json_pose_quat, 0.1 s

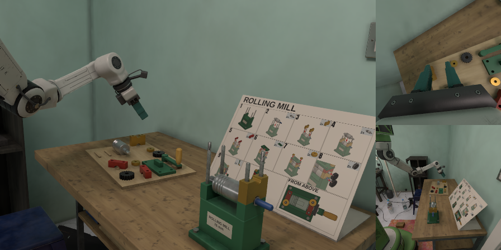R 816 -472 154, 12 -56 -82, -99 -4 -12, 35. Base. Camera -355 -210 393, 91 -35 -23, -35 -93 4
{"arm": {"position": [0.816, -0.472, 0.154], "rotation": [0.161, 0.676, -0.674, 0.252], "gripper": 0.035}, "base": [0.000, 0.000, 0.000]}

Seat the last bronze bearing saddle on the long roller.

{"arm": {"position": [0.856, -0.469, 0.124], "rotation": [0.185, 0.737, -0.606, 0.235]}}
